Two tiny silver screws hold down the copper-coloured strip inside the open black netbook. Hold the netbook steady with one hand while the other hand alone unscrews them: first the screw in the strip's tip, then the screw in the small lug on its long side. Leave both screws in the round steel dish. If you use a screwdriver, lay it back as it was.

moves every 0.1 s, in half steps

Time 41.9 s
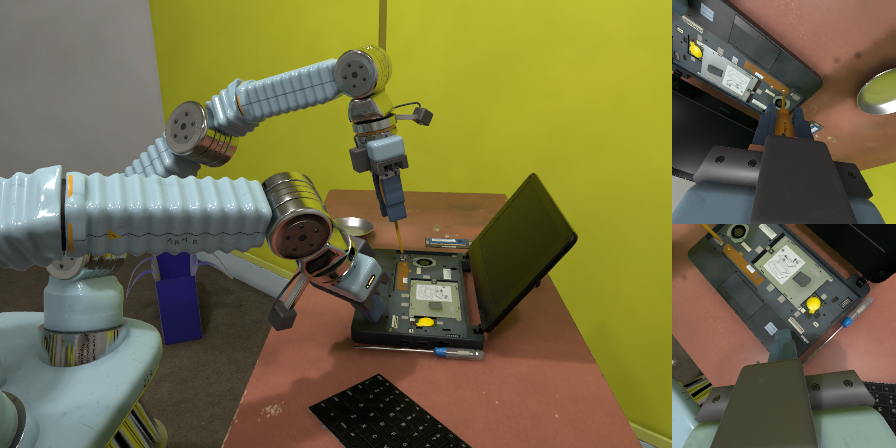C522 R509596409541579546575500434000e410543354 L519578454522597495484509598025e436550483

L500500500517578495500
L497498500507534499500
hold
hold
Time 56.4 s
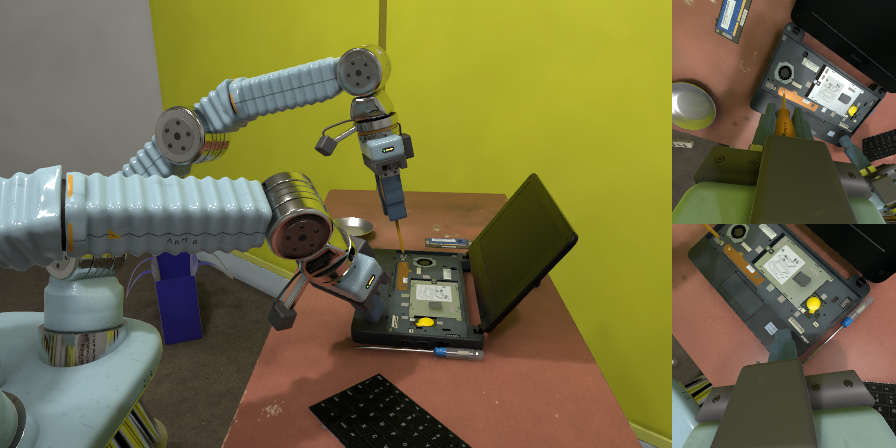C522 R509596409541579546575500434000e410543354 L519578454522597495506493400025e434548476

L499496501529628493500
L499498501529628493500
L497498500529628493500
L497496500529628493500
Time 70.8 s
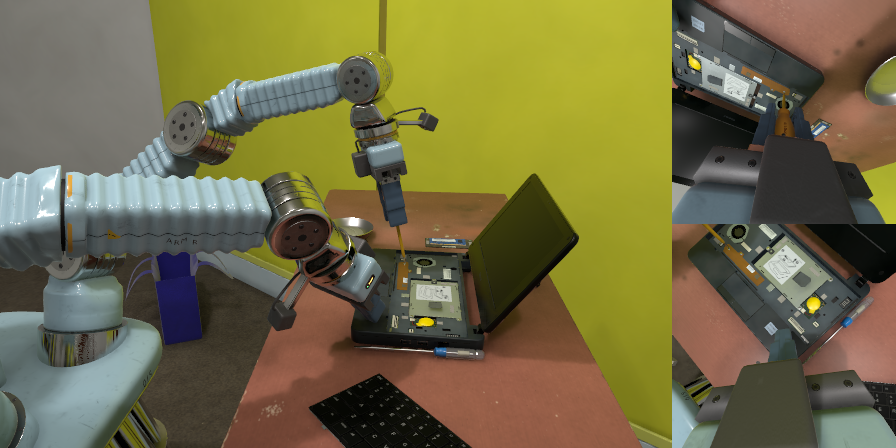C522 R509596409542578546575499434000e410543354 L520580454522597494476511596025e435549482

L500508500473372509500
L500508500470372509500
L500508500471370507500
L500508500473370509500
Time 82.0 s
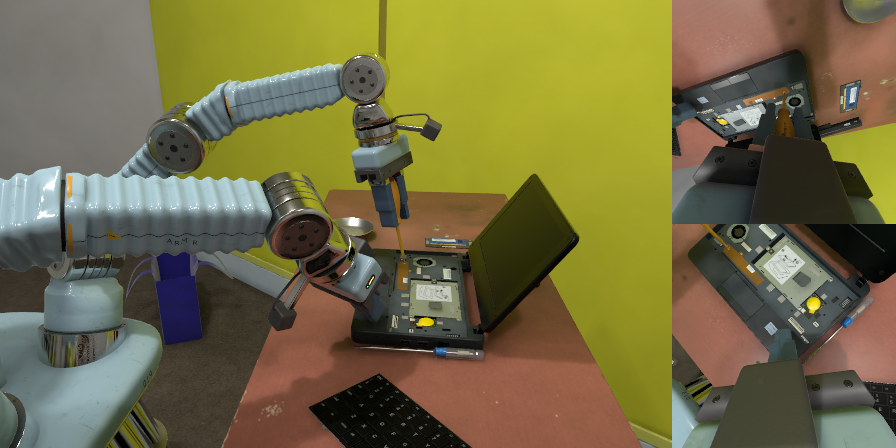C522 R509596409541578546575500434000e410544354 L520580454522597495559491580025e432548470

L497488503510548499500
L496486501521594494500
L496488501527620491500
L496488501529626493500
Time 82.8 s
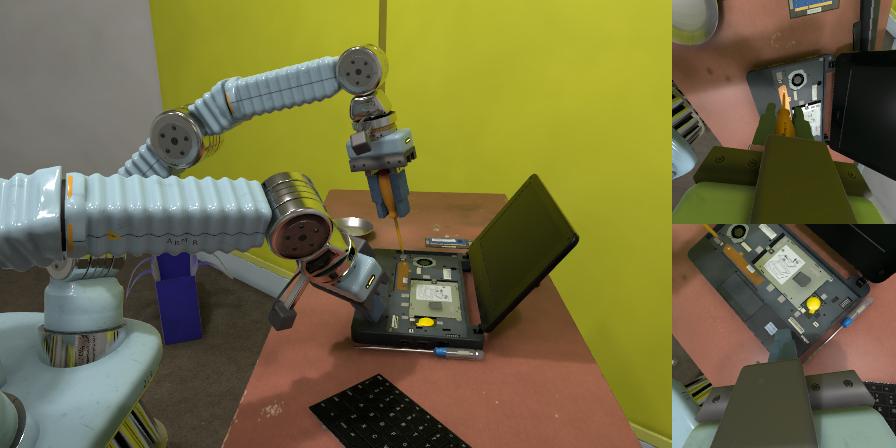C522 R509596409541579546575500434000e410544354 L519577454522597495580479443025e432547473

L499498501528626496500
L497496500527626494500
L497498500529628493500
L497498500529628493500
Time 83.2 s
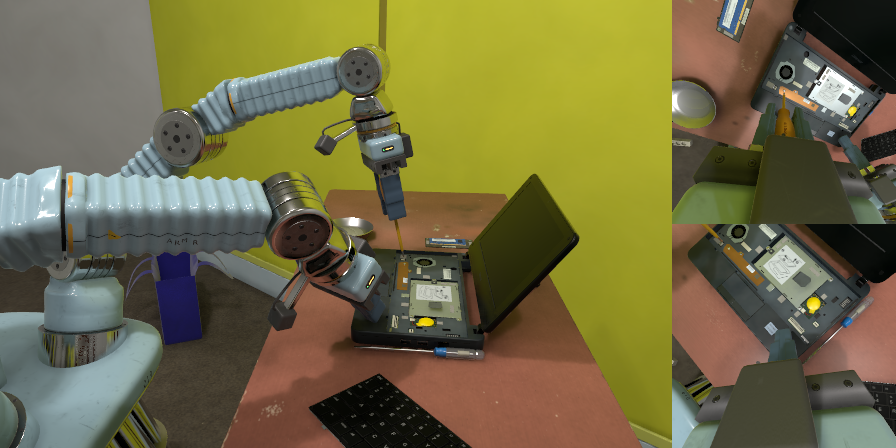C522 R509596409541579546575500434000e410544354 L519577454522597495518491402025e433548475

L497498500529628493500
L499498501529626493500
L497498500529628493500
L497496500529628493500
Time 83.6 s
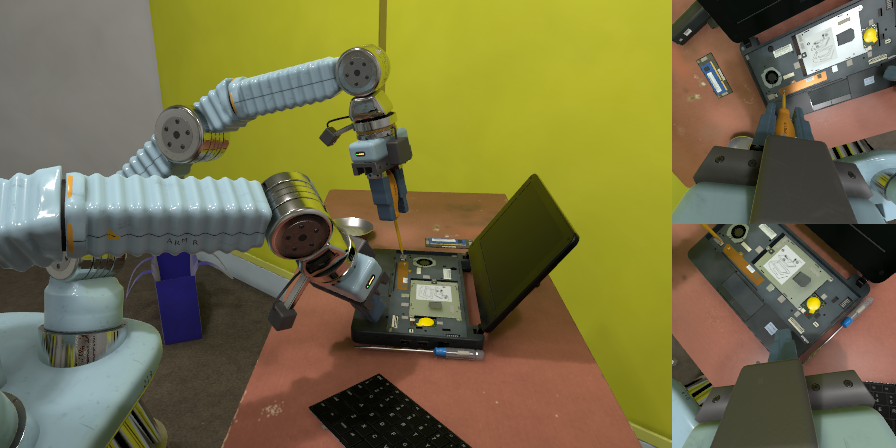C522 R509596409541579546575500434000e410544354 L519578454522597495428512431025e433548477

L499496501529628493500
L499496501529628493500
L499498501529628493500
L499498501529626493500
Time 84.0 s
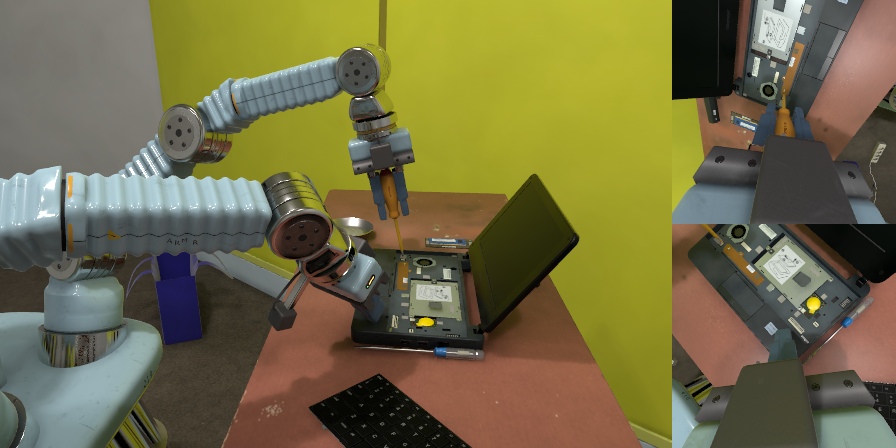C522 R509596409541579546575500434000e410544354 L519578454522597495404522514025e434548478

L499498501529628493500
L497500500529626493500
L499502501529626493500
L500500500529628493500
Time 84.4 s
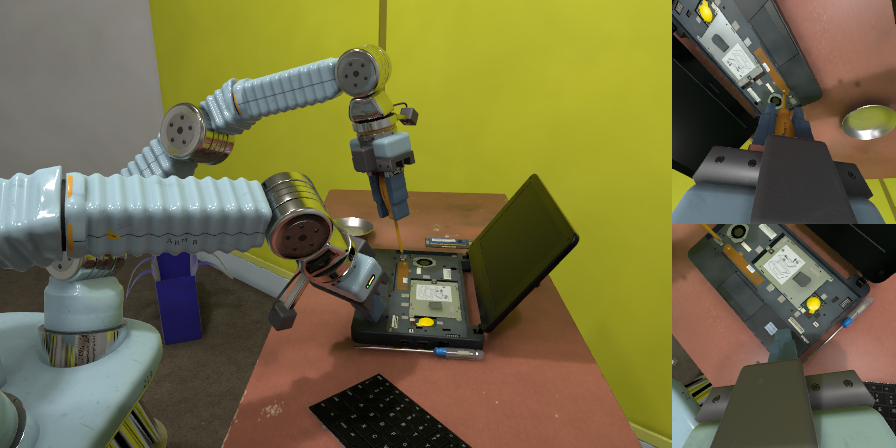C522 R509596409541579546575500434000e410544354 L519578454522597495450516585025e435549480

L500500500529628493500
L499502501527620494500
L499500501517580495500
hold
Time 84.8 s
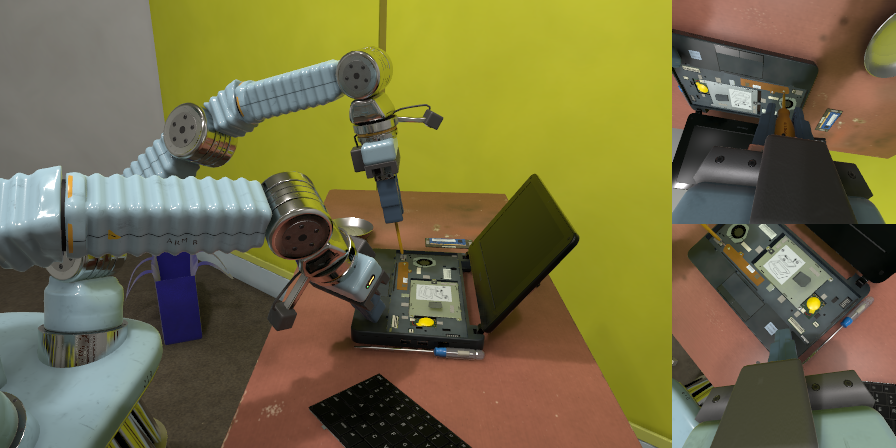C522 R509596409541579546575500434000e410544354 L519579454522597495515502599025e435550481

L499496501501506499500
hold
hold
L499500499
L499502499
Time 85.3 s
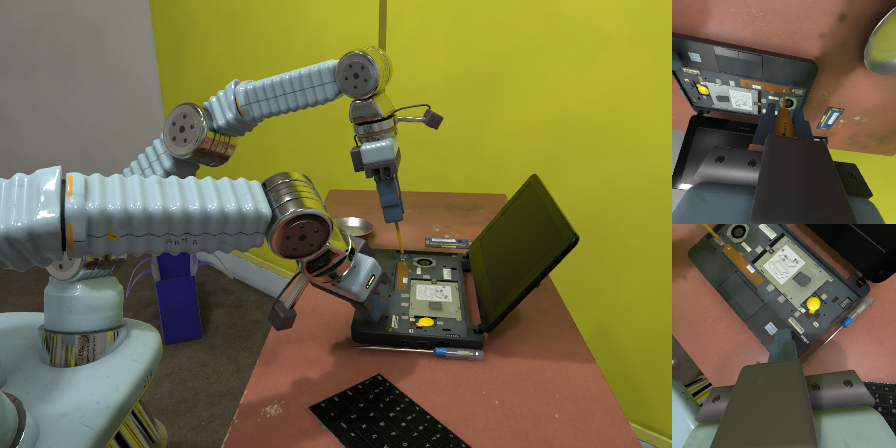C522 R509596409541579546575500434000e410544354 L519579454522597495516502599025e435549481

L500504500e500500494
L499502501
L499500501
hold
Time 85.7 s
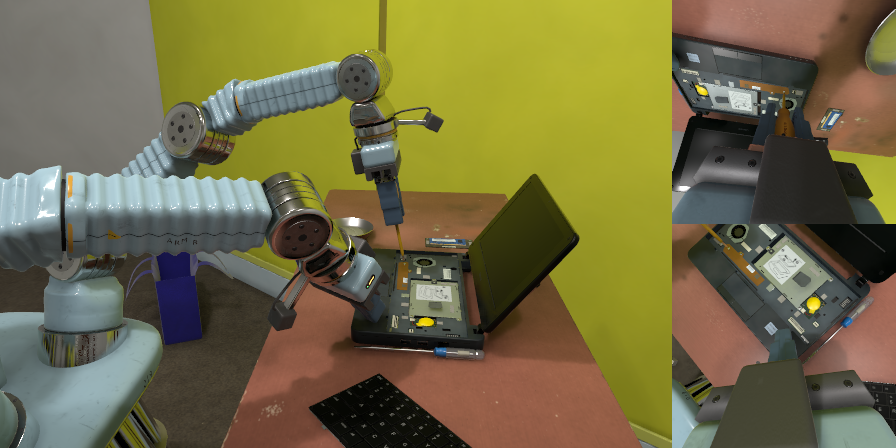C522 R509596409541579546575500434000e410544354 L519580454522597495516501599025e435549481

hold
L499498499
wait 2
L499498499
L499500499
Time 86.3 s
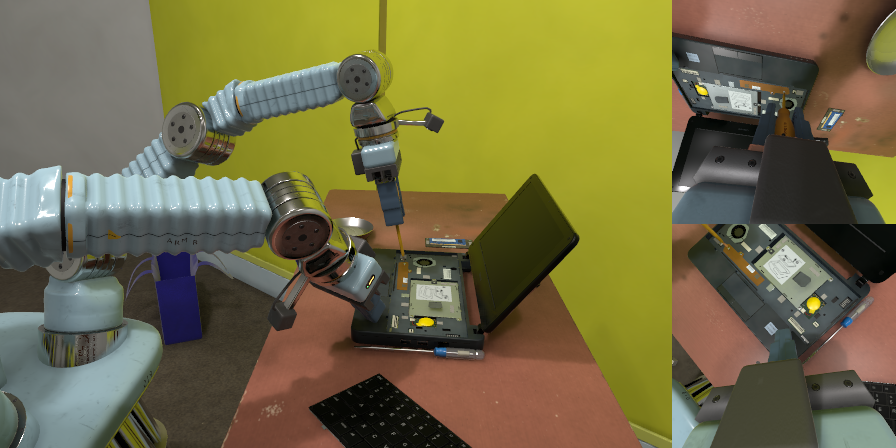C522 R509596409541579546575500434000e410544354 L519580454522597495516502599025e435549481

L499504499
hold
L499502501
hold
hold
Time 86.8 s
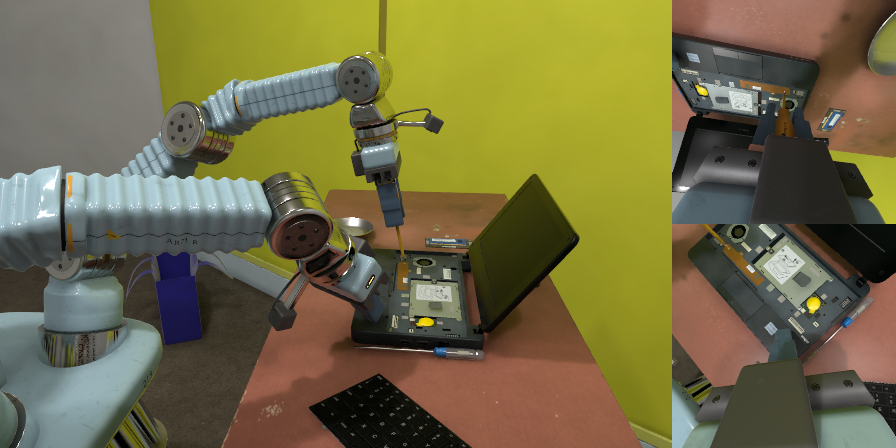C522 R509596409541579546575499434000e410544354 L519580453522597495516502599025e435549481

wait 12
L499498501
L497494503
hold
L497496503
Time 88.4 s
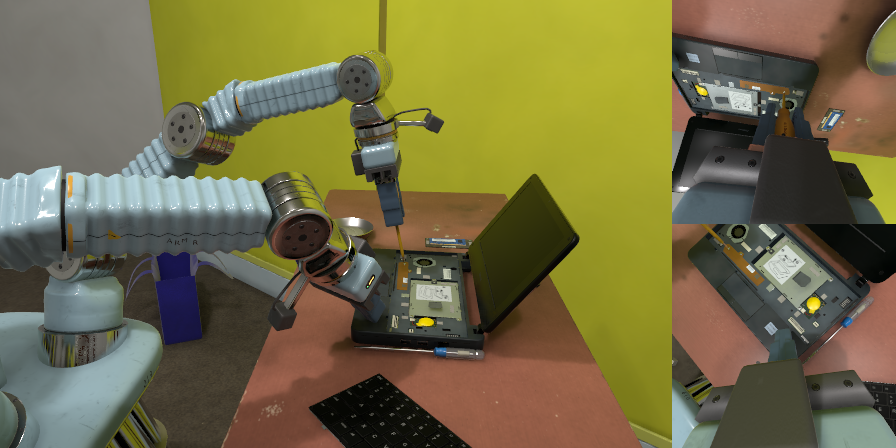C522 R509596409541579546575500434000e410544354 L519580454522597495516502599025e435549481

hold
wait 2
L500496500
L500498500
L500500500
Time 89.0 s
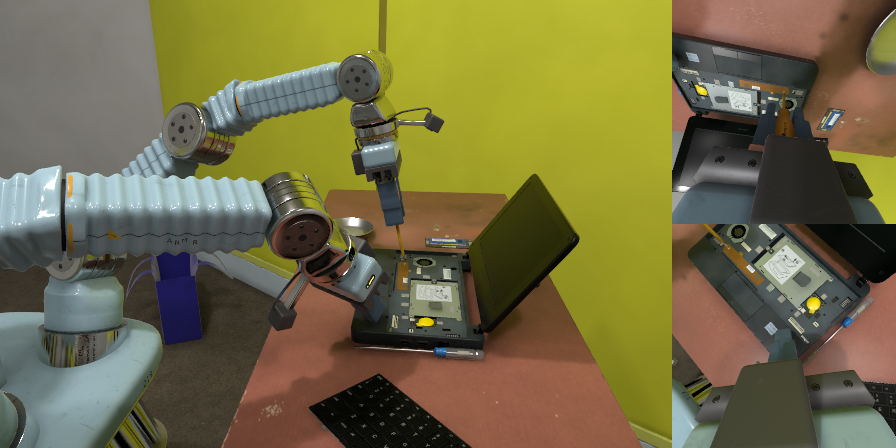C522 R509596409541579546575500434000e410544354 L519580454522597495516502599025e435549481

L500502500
hold
hold
hold
L500502500
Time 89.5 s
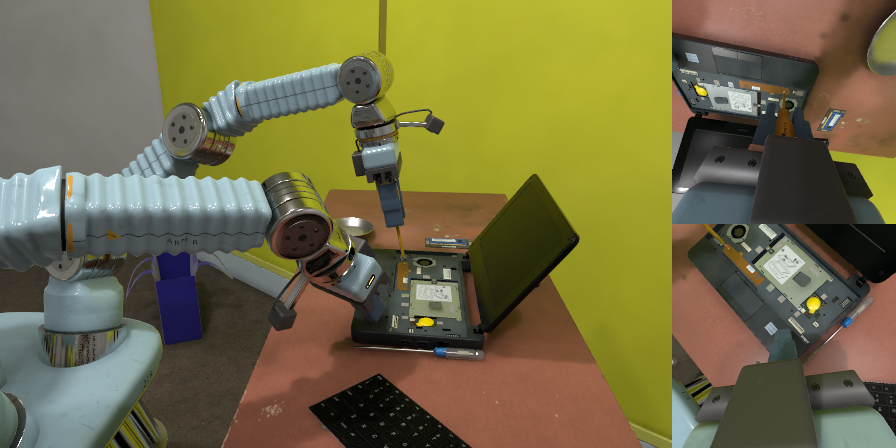C522 R509596409541579546575500434000e410544354 L520580454522598495516502599025e435549481

L500504500497492500500
L500504500489452502500
L500504500479406506500
L500504500473378506500
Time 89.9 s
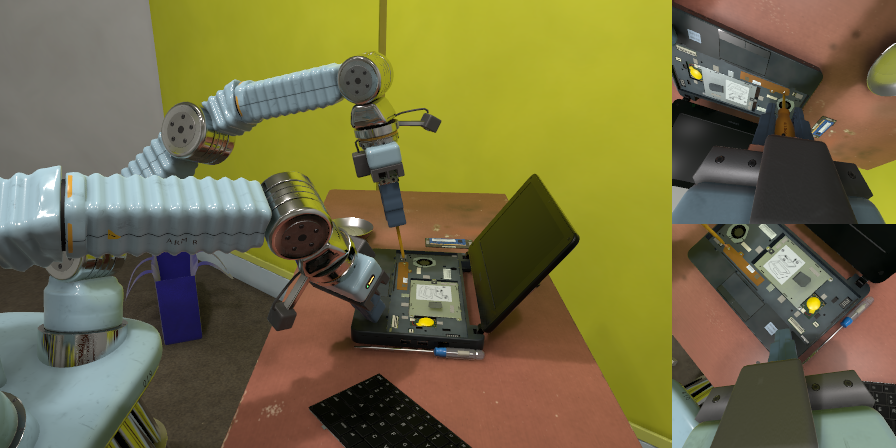C522 R509596409541579546575499434000e410544354 L520580454522597495486509599025e435549480

L500504500471372507500
L500504500471372507500
L501504499471370507500
L500504500471370507500
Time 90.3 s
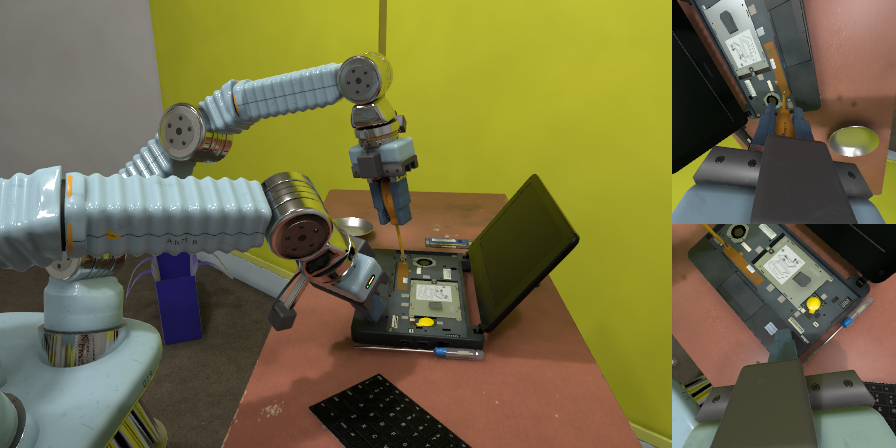C522 R509596409541579546575499434000e410544354 L520580454522597495416521551025e434548479

L500504500471370507500
L500504500471372507500
L500504500471370507500
L500504500470370506500
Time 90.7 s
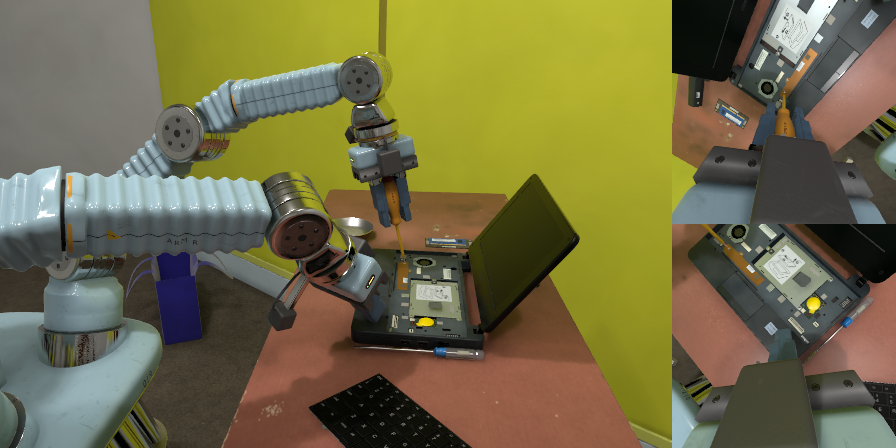C522 R509596409541578546575499434000e410544354 L519580454522597495409519464025e433548477

L500504500471370507500
L501504501471372507500
L501504501471372507500
L501504501470370506500
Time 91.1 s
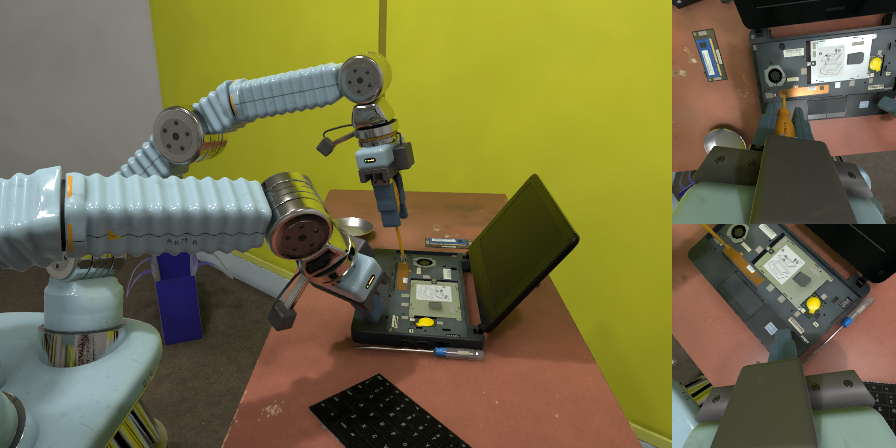C522 R509596409541578546575499434000e410544354 L519580454522597495469502405025e433548476

L500506500471368507500
L501506501471370507500
L500506500471370507500
L501506501471370507500
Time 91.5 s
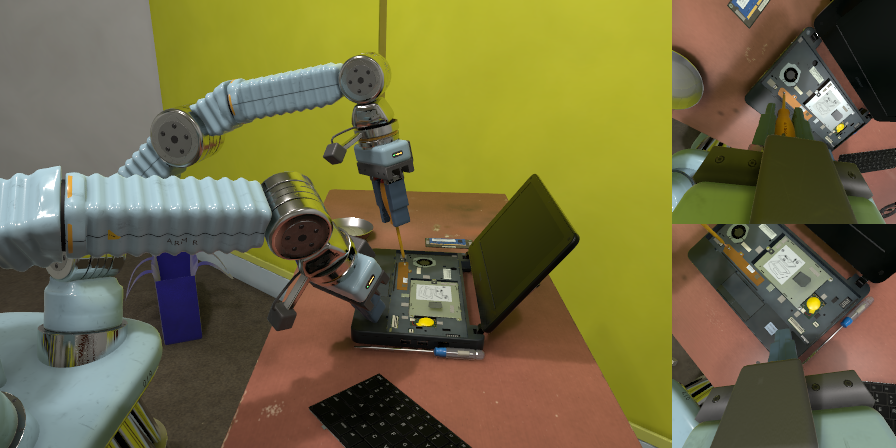C522 R509596409541578546575499434000e410544354 L520580454522597495553483417025e432547474

L500506500471370507500
L500506500471370507500
L499506501471370507500
L500506503471370507500
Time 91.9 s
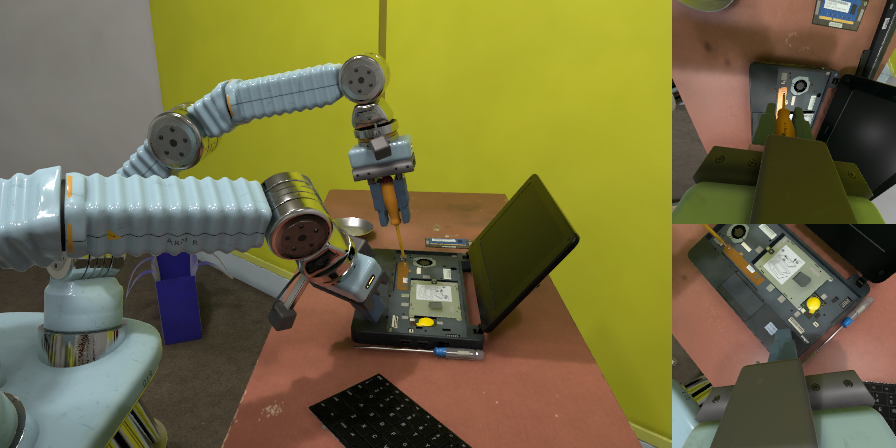C522 R509596409541578546575499434000e410544354 L520580454522597495597477492025e432547472

L500506503471370507500
L500506500471370507500e504508480
L500506500474380507500
L500504500483418505500
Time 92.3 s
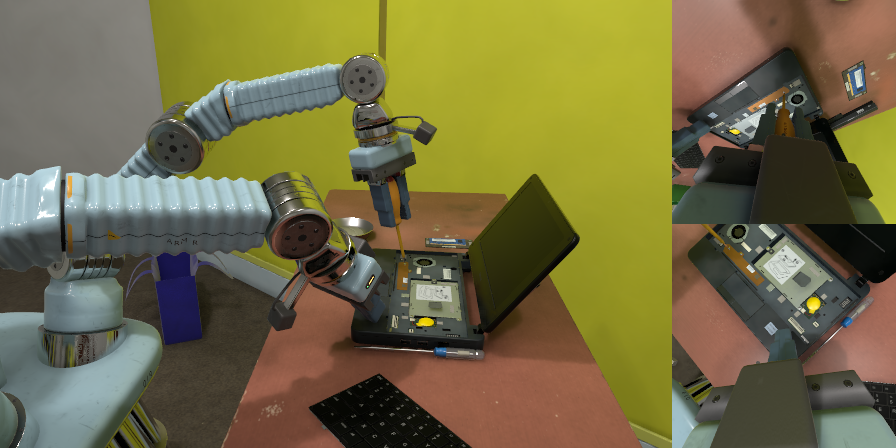C522 R509596409541578546575499434000e410544354 L520580454522597495569488572025e431548469

hold
L499498501499492501500
L497490503501506501500
L494486503510548499500
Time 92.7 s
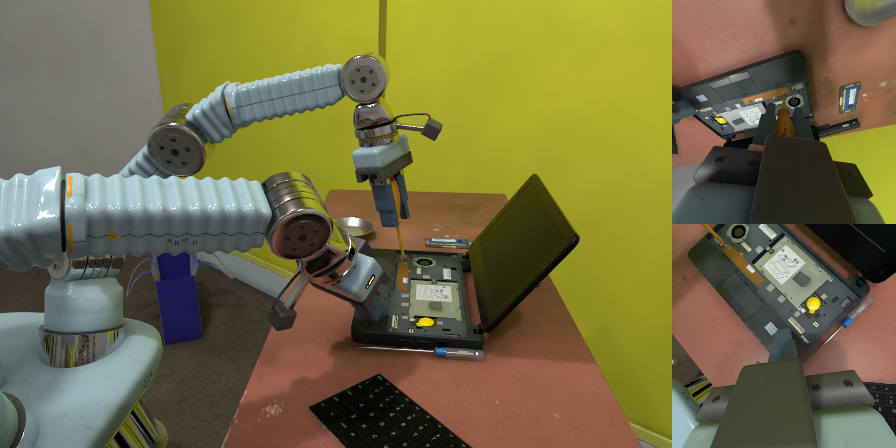C522 R509596409541579546575500434000e410544354 L520580454522598495558491581025e432549469

L494484503520594495500
L496486501526622493500
L497488500529626493500
L497490497529626493500
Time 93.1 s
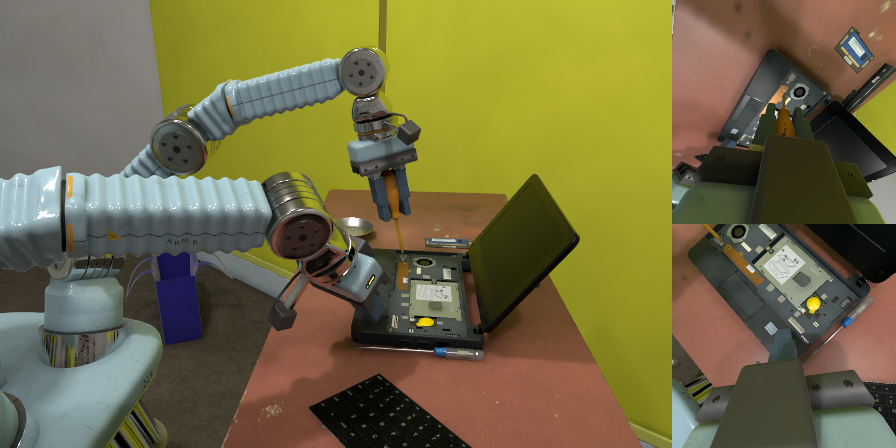C522 R509596409541579546575500434000e410544354 L519578454522597495596480520025e433548471

L497492497529626493500
L499494496529626493500
L499496493529628493500
L499498490529628493500
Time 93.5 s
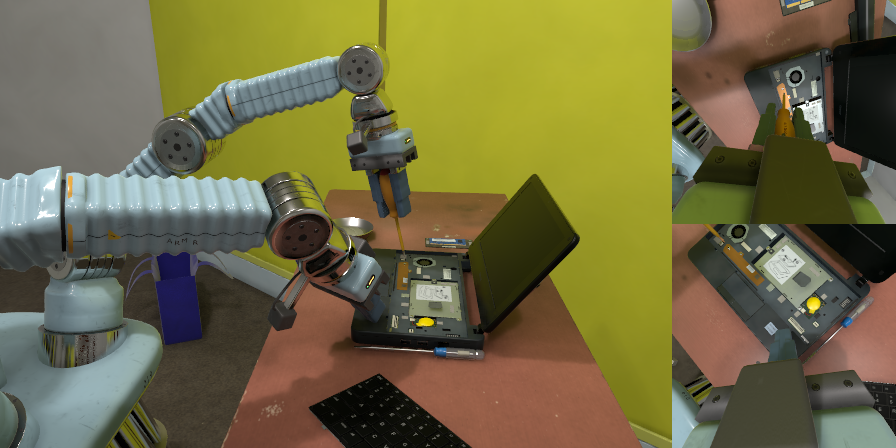C522 R509596409541579546575500434000e410544354 L519577453522597495575480436025e433549472

L500498492527626494500
L500498492529626493500
L500500492529626493500
L499498490529628493500
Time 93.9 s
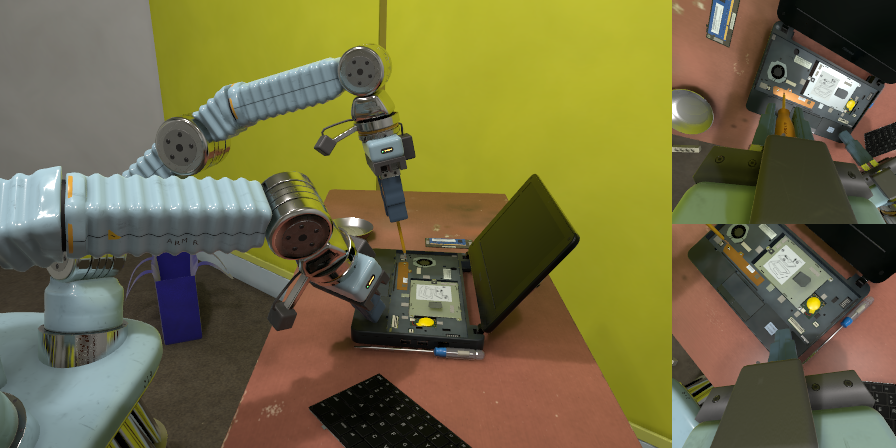C522 R509596409541579546575500434000e410544354 L520577451522597495498495400025e435550472

L500498492530628494500
L500498492529628493500
L499500493529626493500
L500498494529626493500
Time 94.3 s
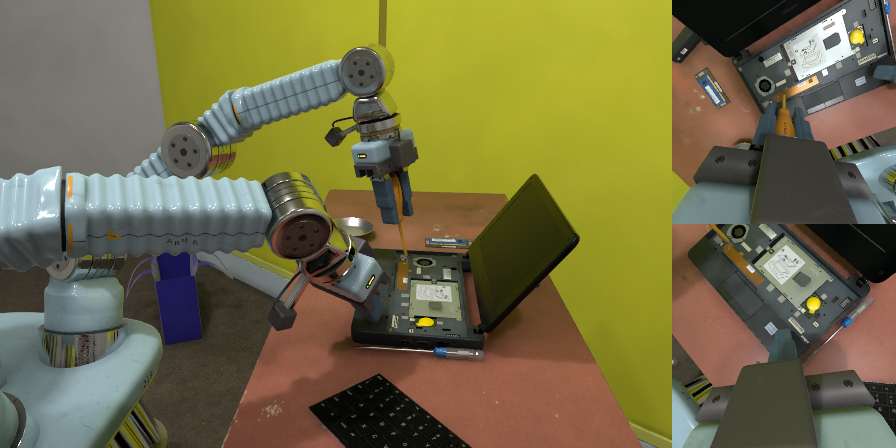C522 R509596409541579546575500434000e410544354 L520577449522597494430512430025e437553472

L499498496529628493500
L499498496529628493500
L497498497529628493500
L499500499529626493500
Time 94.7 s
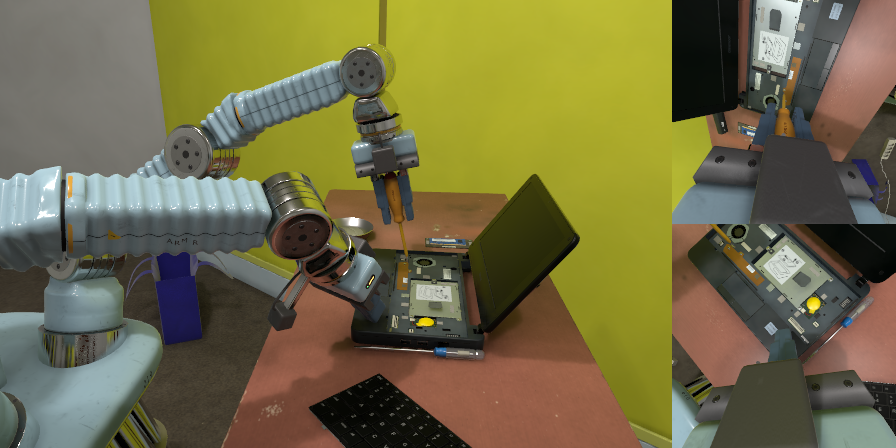C522 R509596409541579546575500434000e410544354 L520577448522597494405522522025e438555471

L499502501529628493500
L499502501529628493500
L499502501529628493500
L500502500529628493500
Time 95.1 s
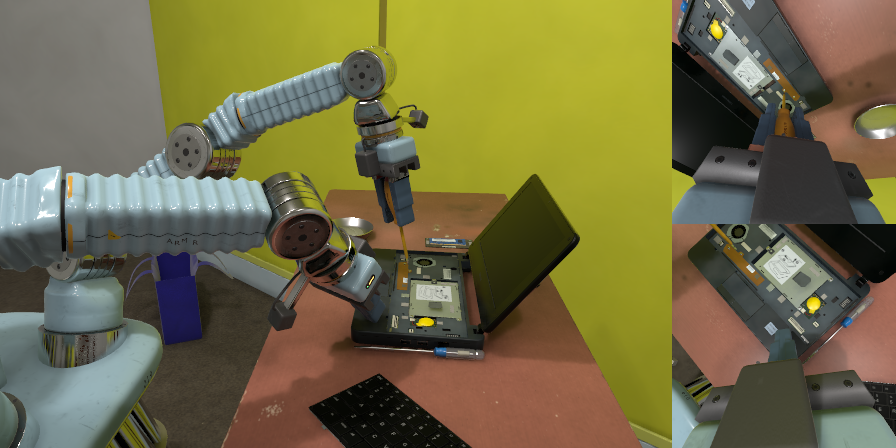C522 R509596409541579546575500434000e410544354 L520578448522598495448516584025e438555472

L500502500526620493500
L499500501517578495500
hold
hold
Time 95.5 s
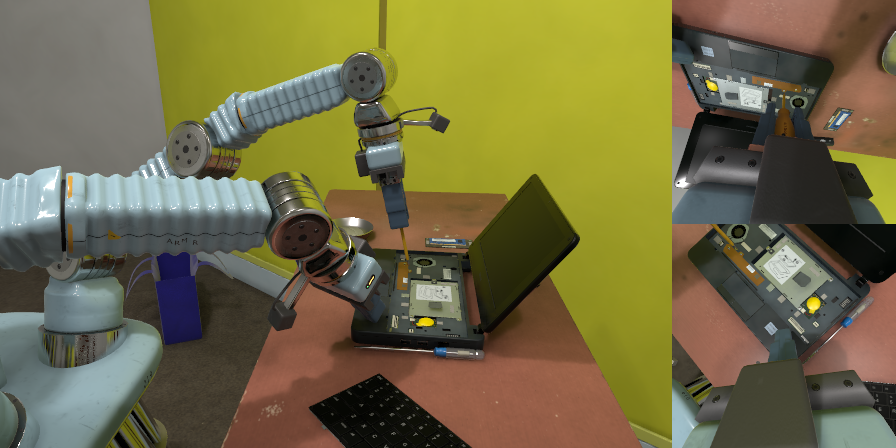C522 R509596409541579546575500434000e410544354 L521579448522597495514502599025e438555473

L497498500500500500500
hold
L497500500
L499502501
L500504500
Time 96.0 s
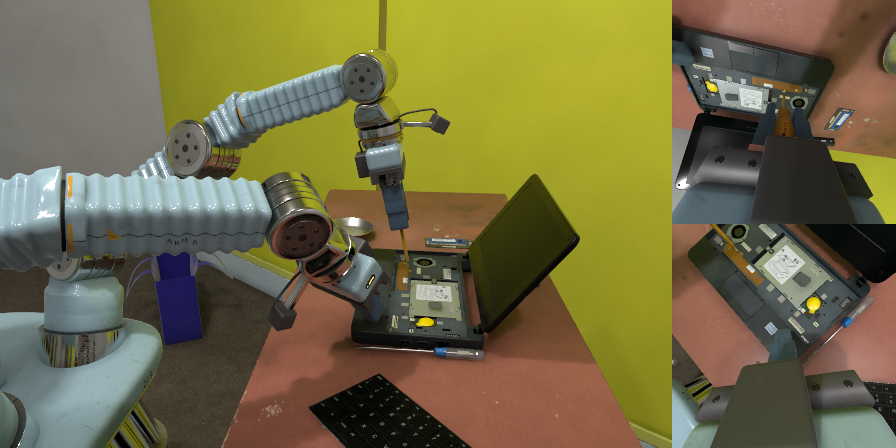C522 R509596409541579546575500434000e410544354 L521579448522598495514502599025e438554473

L500504500
L499504501
hold
L499498501
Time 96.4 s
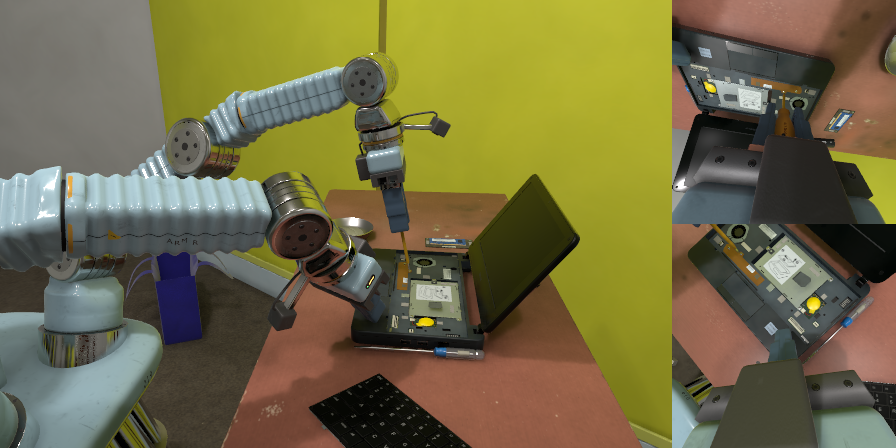C522 R509596409541579546575500434000e410544354 L521580448522598495513502599025e438554474

hold
hold
L497498500
hold
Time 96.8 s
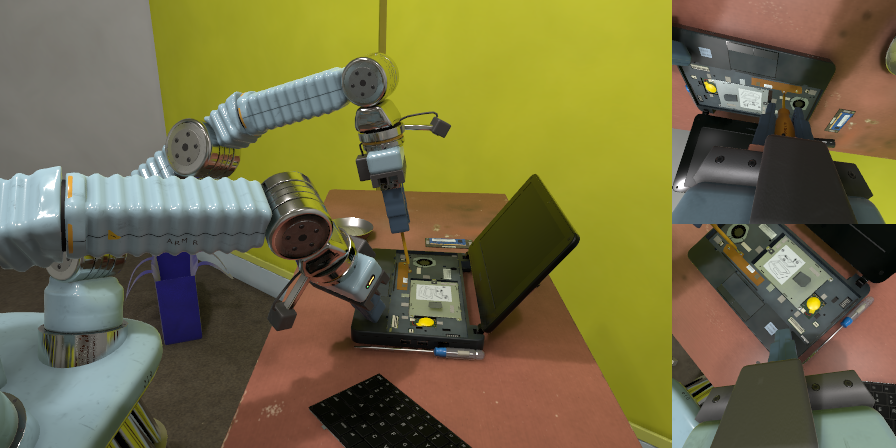C522 R509596409541579546575500434000e410544354 L521580448522598495514502599025e438554473

L497500500
L499502501
L499502501
L499502501
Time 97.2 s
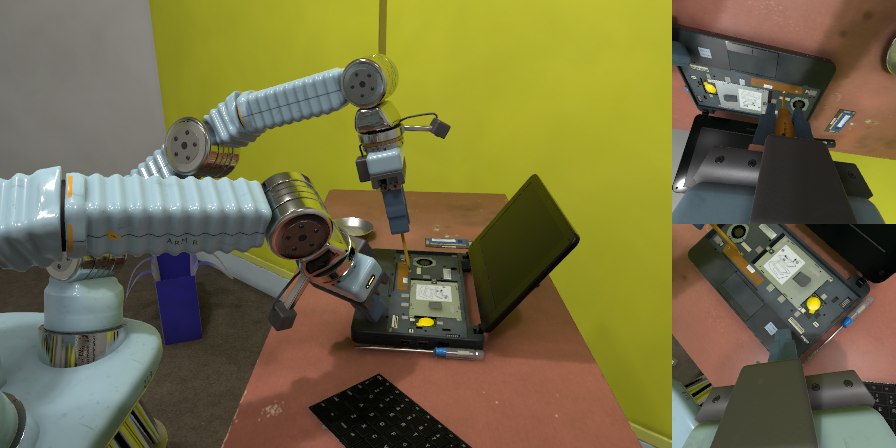C522 R509596409541579546575500434000e410544354 L521581448522597495513502599025e438553474

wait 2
L500504500
L500506500499492501500
L500508500489452502500
L500508500479408506500
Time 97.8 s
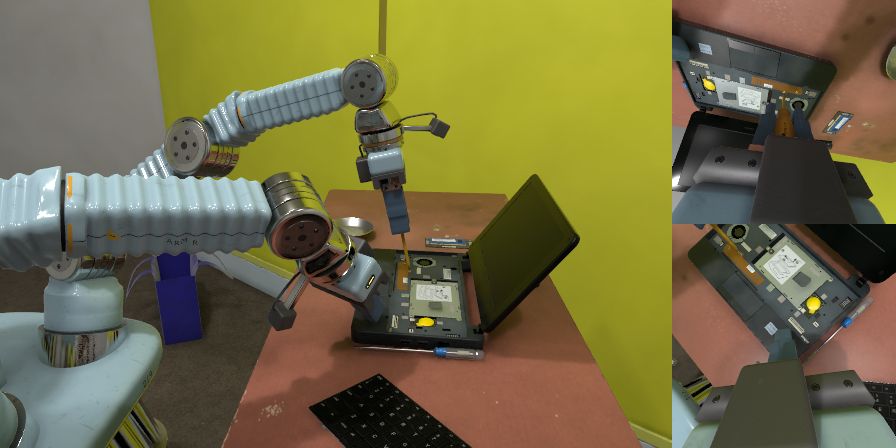C522 R509596409541578546575499434000e410544354 L521581448522597495503505600025e437553474

L500508500471380507500
L501508499471372507500
L501508499471370507500e496498487
L501508499470370509500
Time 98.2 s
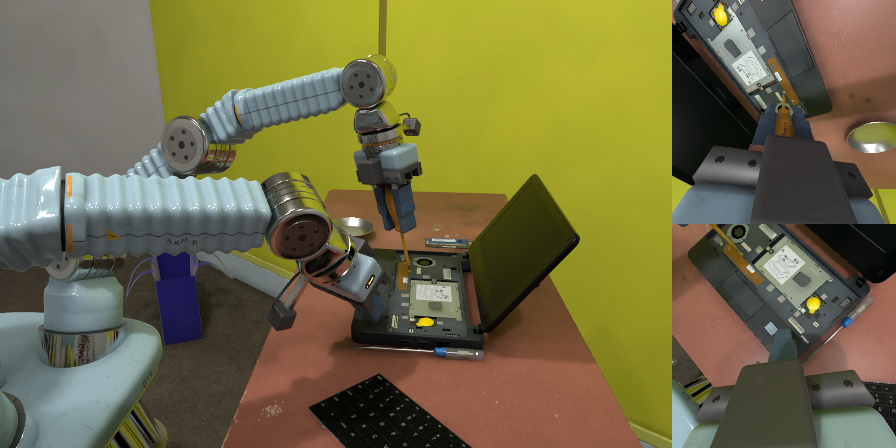C522 R509596409542578546575499434000e410544354 L521581448522597495428520566025e436552473

L501508499470370509500
L501508499470370509500
L501508499471370507500
L501508499471370507500
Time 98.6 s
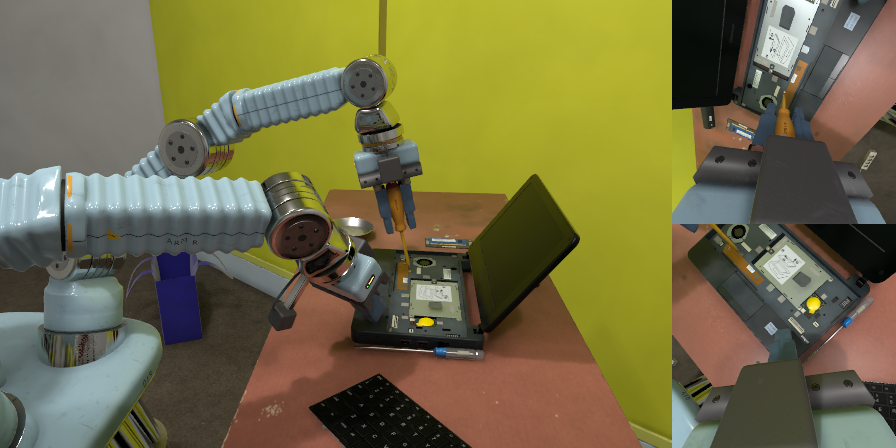C522 R509596409542578546575499434000e410544354 L521581448522597495403522495025e436552471

L500508500470370509500
L500508500469370507500
L500508500470370506500
L501508499471370507500
